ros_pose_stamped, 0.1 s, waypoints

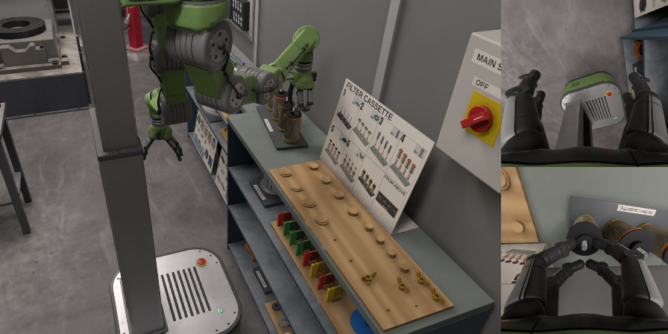R 524 126 902, 0 0 -100, 0 100 0, 23, tips 18 -19 147, 18 20 147, -18 9 143, -18 -8 143. L 74 433 606, 0 0 -100, 93 -36 0, 126, tips 18 74 147, 18 -74 147, -18 -74 147, -18 74 147. Base. Camera -165 -1128 1622, 31 76 -57, 93 -36 3
right_pose: {position: {x: 0.5238, y: 0.1256, z: 0.9020}, orientation: {x: -0.001, y: -1.000, z: 0.001, w: 0.000}}
right_gripper: {position: 0.0228}
right_thumb: {thumb_x: 0.0184, thumb_y: -0.0187, thumb_z: 0.1471}
right_index: {index_x: 0.0184, index_y: 0.0201, index_z: 0.1467}
right_middle: {middle_x: -0.0184, middle_y: 0.0088, middle_z: 0.1435}
right_ring: {ring_x: -0.0184, ring_y: -0.0076, ring_z: 0.1431}
left_pose: {position: {x: 0.0736, y: 0.4330, z: 0.6063}, orientation: {x: 0.825, y: 0.564, z: 0.000, w: 0.002}}
left_gripper: {position: 0.1261}
left_thumb: {thumb_x: 0.0184, thumb_y: 0.0740, thumb_z: 0.1466}
left_index: {index_x: 0.0184, index_y: -0.0741, index_z: 0.1465}
left_middle: {middle_x: -0.0184, middle_y: -0.0741, middle_z: 0.1465}
left_ring: {ring_x: -0.0184, ring_y: 0.0740, ring_z: 0.1466}
base: {forward: 0.0000, left: 0.0000, turn_left: 0.000}

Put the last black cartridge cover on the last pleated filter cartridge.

right_pose: {position: {x: 0.5239, y: 0.1258, z: 0.9077}, orientation: {x: 0.006, y: -1.000, z: 0.002, w: -0.001}}
right_gripper: {position: 0.0306}
right_thumb: {thumb_x: 0.0184, thumb_y: -0.0243, thumb_z: 0.1471}
right_index: {index_x: 0.0184, index_y: 0.0256, index_z: 0.1467}
right_middle: {middle_x: -0.0184, middle_y: 0.0164, middle_z: 0.1445}
right_ring: {ring_x: -0.0184, ring_y: -0.0151, ring_z: 0.1441}
left_pose: {position: {x: 0.0736, y: 0.4321, z: 0.6069}, orientation: {x: 0.826, y: 0.564, z: 0.000, w: 0.002}}
base: {forward: 0.0002, left: 0.0006, turn_left: 0.000}
